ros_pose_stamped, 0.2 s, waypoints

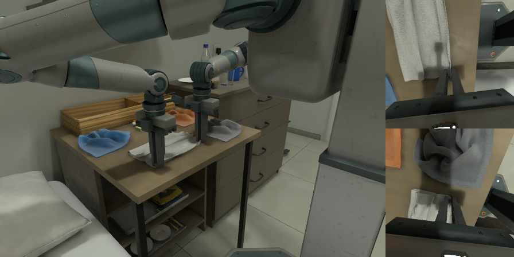R 409 -49 773, 0 0 -100, -99 -11 0, 12. L 382 186 774, 0 0 -100, -99 -11 0, 12. Base. Camera -176 597 1160, 65 -67 -37, -72 -70 -1
right_pose: {position: {x: 0.4085, y: -0.0487, z: 0.7734}, orientation: {x: 0.745, y: -0.667, z: 0.002, w: 0.001}}
right_gripper: {position: 0.0116}
left_pose: {position: {x: 0.3816, y: 0.1864, z: 0.7735}, orientation: {x: 0.746, y: -0.666, z: -0.001, w: 0.001}}
left_gripper: {position: 0.0122}
base: {forward: 0.0000, left: 0.0000, turn_left: 0.000}

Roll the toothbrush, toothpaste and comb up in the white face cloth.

right_pose: {position: {x: 0.4088, y: -0.0490, z: 0.7726}, orientation: {x: 0.744, y: -0.668, z: 0.001, w: 0.001}}
right_gripper: {position: 0.0086}
left_pose: {position: {x: 0.3818, y: 0.1862, z: 0.7726}, orientation: {x: 0.746, y: -0.666, z: -0.001, w: 0.001}}
left_gripper: {position: 0.0092}
base: {forward: 0.0000, left: -0.0002, turn_left: 0.000}
